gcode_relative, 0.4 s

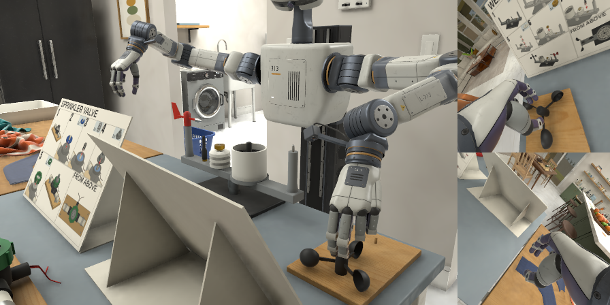R 520 -376 253, 0 0 -100, 98 17 0, 37, tips 15 21 124, 24 73 125, 7 73 125, -10 40 66, -22 39 59. L 595 516 71, 0 0 -100, -94 -34 0, 38, tips 15 -20 124, 24 -73 125, 6 -73 125, -10 -40 66, -21 -39 59. Camera 1124 820 417, -63 -72 -29, -74 67 -3

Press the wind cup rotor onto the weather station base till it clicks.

T2 G91 G1 X-0.8 Y0.3 Z-17.2 A0.0 B0.0 C0.0 S37.5
